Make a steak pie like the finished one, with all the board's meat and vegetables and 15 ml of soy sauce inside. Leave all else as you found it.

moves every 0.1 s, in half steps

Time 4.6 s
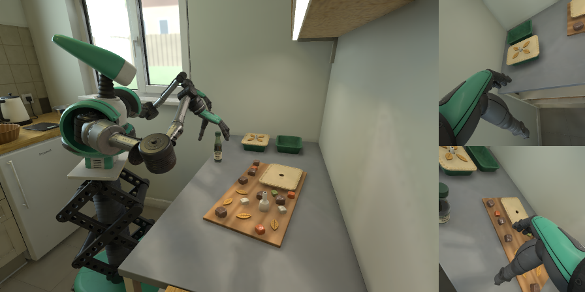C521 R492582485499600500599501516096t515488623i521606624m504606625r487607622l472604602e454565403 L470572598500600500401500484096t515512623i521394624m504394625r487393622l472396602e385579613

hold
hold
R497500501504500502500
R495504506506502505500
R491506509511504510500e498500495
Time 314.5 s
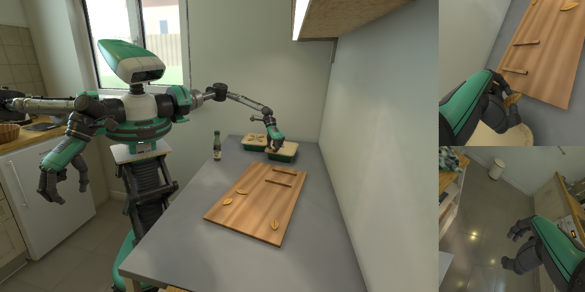C521 R407579371500600500450500414040t515520624i524574625m506574625r490540566l478539559e338532419 L573616530500600500464500593009t518470606i518437608m506455564r490458558l478458552e500546598

L541500592501492498500
L538500589500492500500
L535498581502492501500
L528498564502494501500
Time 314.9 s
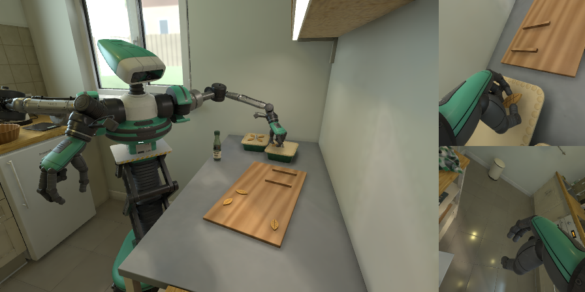C521 R407579371500600500450500414040t515520624i524574625m506574625r490540566l478539559e338532419 L581615549500600500458500591009t518470606i518437608m506455564r490458558l478458552e498547600

L519500543500496500500
L510500521
hold
hold
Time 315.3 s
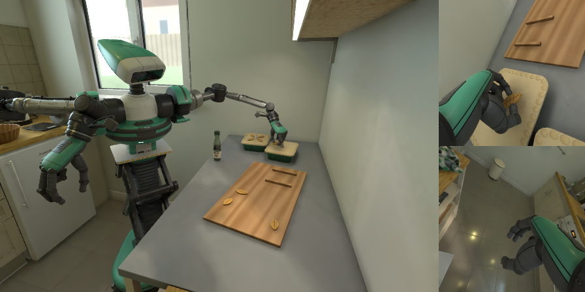C521 R407579371500600500450500414040t515520624i524574625m506574625r490540566l478539559e338532419 L583616553500600500457500591009t518470606i518437608m506455564r490458558l478458552e498548600

hold
L499510493
L500522487
L499524488
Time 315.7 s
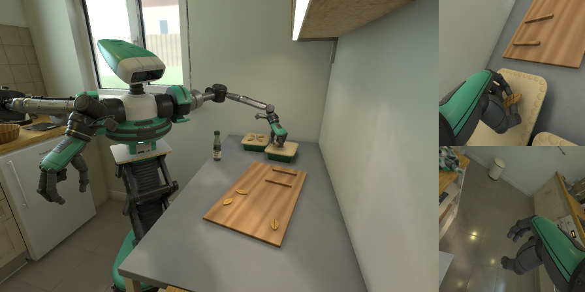C521 R407579371500600500450500414040t515520624i524574625m506574625r490540566l478539559e338532419 L583619551500600500458500591009t518470606i518437608m506455564r490458558l478458552e499548600

L500520496t499499500r500499500
Lt500499500i500501500r500499500
L499502502t500501500i500499500r500501500
Lt500502500i500498500r500501500
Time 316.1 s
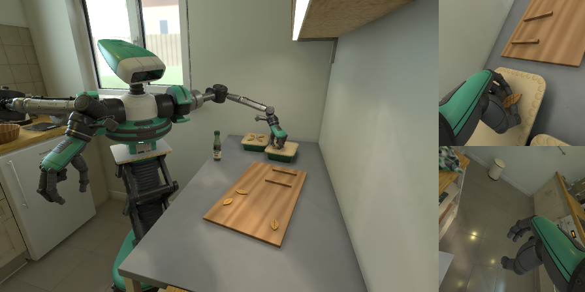C521 R407579371500600500450500414040t515520624i524574625m506574625r490540566l478539559e338532419 L583621551500600500458500591010t517471607i518436608m506455564r490459558l478458552e500549599

Lt500503499
Lt500503500i500498500
Lt499506501i499494500m500500502r500500501l500501501
Lt499505500m500501505r500501504l500502503
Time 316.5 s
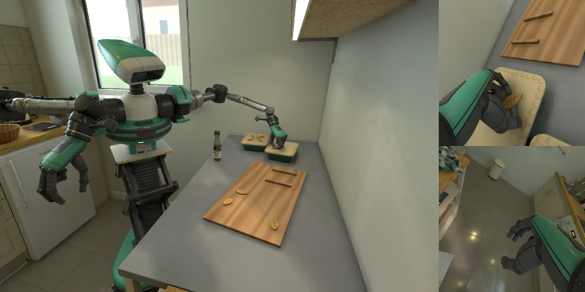C521 R407579371500600500450500414040t515520624i524574625m506574625r490540566l478539559e338532419 L583621551500600500458500591018t517476607i518432608m506455565r490459558l478459552e500549599

Lt499503500m500501507l500501502
Lm500501507l501502503
Lm500500505r500500502l501502503
Lr500500502
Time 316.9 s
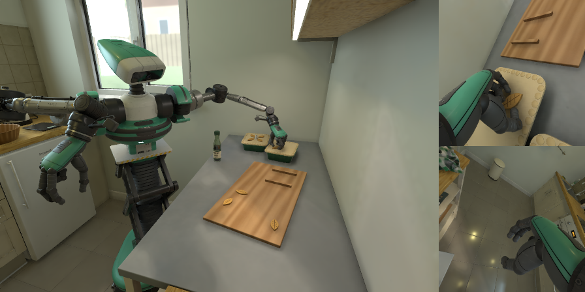C521 R407579371500600500450500414040t515520624i524574625m506574625r490540566l478539559e338532419 L583621551500600500458500591020t516478607i517429608m506457573r490460562l479462556e500549599

Lr500500502l500500502
Lm500500501r500500502
Lr500500502l500500501
L500496500r500500502l501500502
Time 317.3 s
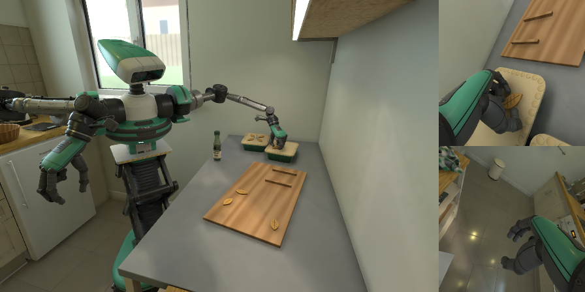C521 R407579371500600500450500414040t515520624i524574625m506574625r490540566l478539559e338532419 L583621551500600500458500591020t516478607i517429608m506456574r490460565l478462558e500549599

L500478500
L496462494500502500500t500501500i499498500l500499501
L481466470500508500500
L465480444500516500500
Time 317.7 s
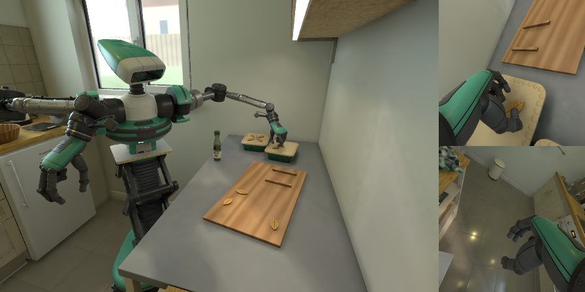C521 R407579371500600500450500414040t515520624i524574625m506574625r490540566l478539559e338532419 L580615547500600500461500592022t516479607i516427608m506456574r490460566l478461559e499547600

L454492423500522500500
L448498413500526500500
L447500410500526500500
L445500409499526502500
